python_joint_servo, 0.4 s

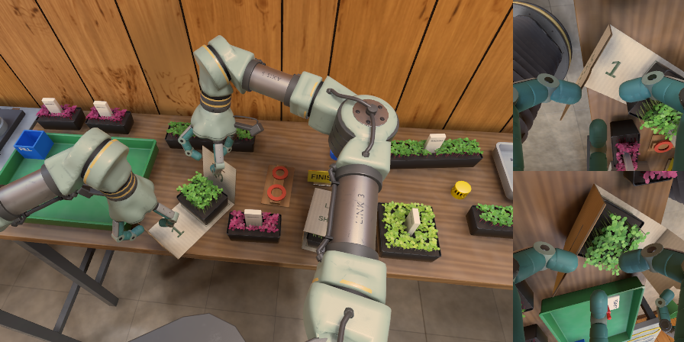R joints 93 43 -86 84 -108 111 71, 531 -227 131, -12 27 -96, -40 87 29, 42, tips 0 -29 133, 25 14 133, -25 15 133. L joints 89 6 -82 95 -131 116 45, 455 -64 108, 3 -6 -100, 100 -9 4, 40, tips 0 29 132, 22 -13 131, -25 -15 132. Torso joints 305. Base. Camera 43 -161 759, 55 -19 -82, -40 -91 -5
right.servo_j([1.632, 0.756, -1.508, 1.463, -1.885, 1.936, 1.239])
right.gripper.move(0.042)
right.move_thumb(0.000, -0.029, 0.133)
right.move_index(0.025, 0.014, 0.133)
right.move_middle(-0.025, 0.015, 0.133)
left.servo_j([1.549, 0.110, -1.426, 1.660, -2.290, 2.026, 0.781])
left.gripper.move(0.040)
left.move_thumb(0.000, 0.029, 0.132)
left.move_index(0.022, -0.013, 0.131)
left.move_middle(-0.025, -0.015, 0.132)
torso.move(0.305)
base.move(0.000, 0.000, 0.000)

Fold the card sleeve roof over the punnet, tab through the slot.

right.servo_j([1.627, 0.751, -1.513, 1.479, -1.894, 1.930, 1.260])
right.gripper.move(0.045)
right.move_thumb(0.000, -0.034, 0.136)
right.move_index(0.025, 0.014, 0.132)
right.move_middle(-0.026, 0.014, 0.133)
left.servo_j([1.448, 0.373, -1.330, 2.037, -2.334, 1.945, 0.913])
left.gripper.move(0.044)
left.move_index(0.026, -0.016, 0.134)
left.move_middle(-0.025, -0.014, 0.133)
